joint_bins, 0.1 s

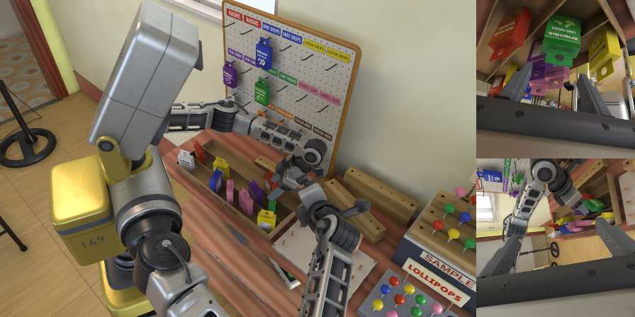R joints 73 73 -65 122 -56 46 -151, 405 -126 355, 23 85 -47, 26 -52 -81, 110. L joints 73 7 -84 58 83 -113 19, 441 85 130, -42 29 -86, -56 -83 0, 66. Torso joints 477. Base. Camera 62 -569 1002, 26 66 -70, 92 -38 -1

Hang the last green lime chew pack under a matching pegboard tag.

128 128 128 128 128 128 128 255 129 127 119 124 135 136 129 154 128 128 128 128
